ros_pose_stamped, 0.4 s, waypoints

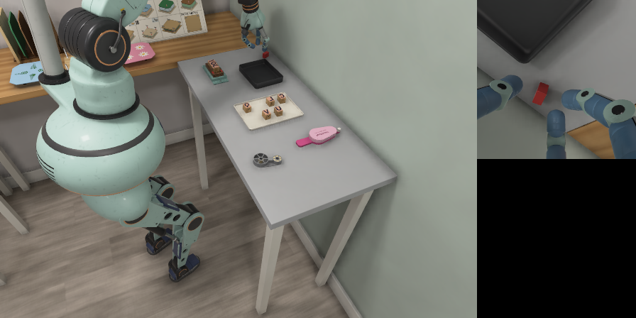R 606 63 871, 24 -2 -97, 6 100 0, 31, tips 0 -44 147, 12 7 147, -12 7 147. Base. Camera -283 -737 1469, 48 49 -73, 71 -70 1
pose: {position: {x: 0.6064, y: 0.0633, z: 0.8708}, orientation: {x: 0.032, y: 0.992, z: -0.005, w: 0.123}}
gripper: {position: 0.0315}
thumb: {thumb_x: 0.0000, thumb_y: -0.0436, thumb_z: 0.1472}
index: {index_x: 0.0120, index_y: 0.0071, index_z: 0.1468}
middle: {middle_x: -0.0120, middle_y: 0.0065, middle_z: 0.1469}
base: {forward: 0.0000, left: 0.0000, turn_left: 0.000}

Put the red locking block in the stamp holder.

pose: {position: {x: 0.6362, y: 0.0601, z: 0.8562}, orientation: {x: -0.065, y: 0.988, z: 0.008, w: 0.140}}
gripper: {position: 0.0325}
thumb: {thumb_x: 0.0000, thumb_y: -0.0434, thumb_z: 0.1471}
index: {index_x: 0.0120, index_y: 0.0070, index_z: 0.1468}
middle: {middle_x: -0.0121, middle_y: 0.0069, middle_z: 0.1465}
base: {forward: 0.0000, left: 0.0001, turn_left: 0.000}
